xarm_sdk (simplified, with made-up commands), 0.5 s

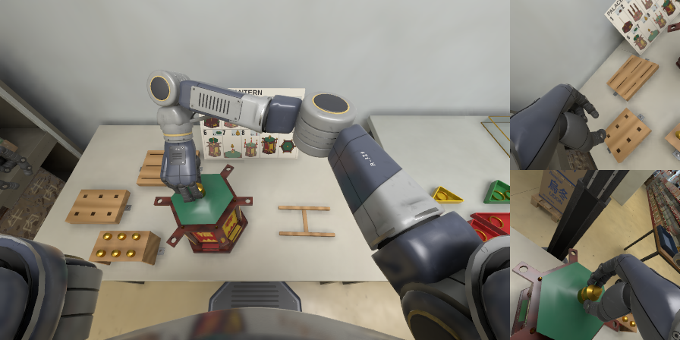R 342 151 289, 0 -1 -100, -100 -2 0, 22, tips 15 27 125, 24 65 126, 7 65 126, -10 40 66, -21 39 60. L 344 562 333, 0 1 -100, -96 26 0, 11, tips 15 -28 125, 15 -66 126, 6 -43 74, -10 -40 66, -21 -39 60. Base. Head 0 57. Camera 103 4 748, 54 0 -84, 0 -100 0
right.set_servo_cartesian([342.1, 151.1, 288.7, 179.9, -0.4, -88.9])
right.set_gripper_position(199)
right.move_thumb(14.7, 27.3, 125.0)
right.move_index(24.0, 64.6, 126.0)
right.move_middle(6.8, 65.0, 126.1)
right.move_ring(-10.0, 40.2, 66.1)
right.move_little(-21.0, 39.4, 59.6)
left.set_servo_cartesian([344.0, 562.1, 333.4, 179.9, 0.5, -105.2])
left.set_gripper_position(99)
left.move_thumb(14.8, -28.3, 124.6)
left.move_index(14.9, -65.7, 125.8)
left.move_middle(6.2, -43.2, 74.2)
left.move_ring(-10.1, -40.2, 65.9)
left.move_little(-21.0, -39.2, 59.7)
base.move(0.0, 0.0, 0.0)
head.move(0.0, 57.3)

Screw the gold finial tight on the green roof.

right.set_servo_cartesian([342.3, 151.1, 288.3, 180.0, -0.3, -129.6])
right.set_gripper_position(48)
right.move_thumb(16.9, 43.5, 119.5)
right.move_index(22.8, 57.2, 122.5)
right.move_middle(5.8, 59.0, 123.0)
right.move_ring(-10.0, 40.2, 60.7)
right.move_little(-20.1, 39.4, 56.2)
left.set_servo_cartesian([344.1, 561.7, 333.6, 179.9, 0.5, -105.2])
left.set_gripper_position(94)
left.move_thumb(14.8, -27.8, 124.6)
left.move_index(14.8, -65.8, 125.7)
left.move_middle(6.3, -43.3, 74.0)
left.move_ring(-10.2, -40.1, 65.7)
left.move_little(-21.2, -39.2, 59.3)
base.move(0.0, -0.1, 0.0)
head.move(0.2, 57.2)
